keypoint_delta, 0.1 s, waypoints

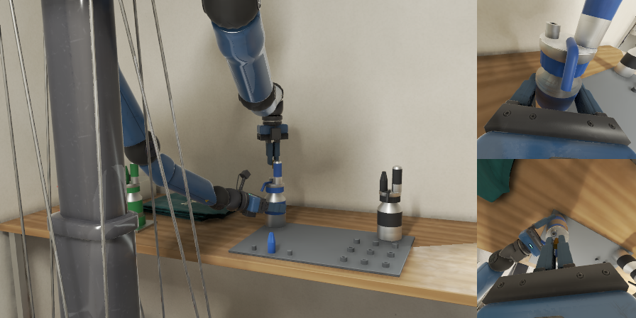R 108 273 1615, 0 100 0, 98 0 21, 11. L 112 423 1596, 84 26 47, 48 0 -88, 71. Base. Camera 1338, 0 16 99, 100 3 0

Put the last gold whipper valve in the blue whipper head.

R494524499505500501495500499 L500501500494499510505500490 B500500500
